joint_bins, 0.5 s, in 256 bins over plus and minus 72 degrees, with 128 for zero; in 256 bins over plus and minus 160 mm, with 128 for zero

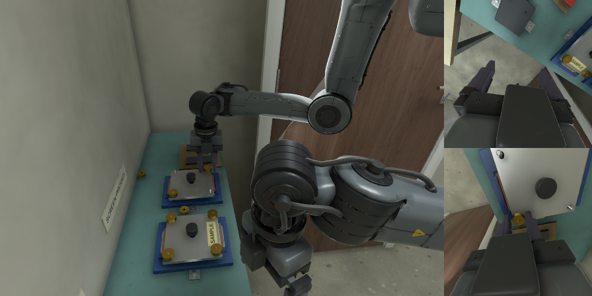R joints 1 -4 56 95 -68 -94 -53, 299 -465 50, 0 0 -100, 91 -41 0, 33. L joints 8 -7 -38 92 -3 -103 42, 390 -42 129, 0 0 -100, 0 -100 0, 94. Torso joints 574. Base. Camera 557 123 517, -40 -75 -53, -88 47 -1

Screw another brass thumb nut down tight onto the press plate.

127 127 126 130 137 129 139 0 128 128 128 128 128 128 128 255 128 128 128 128
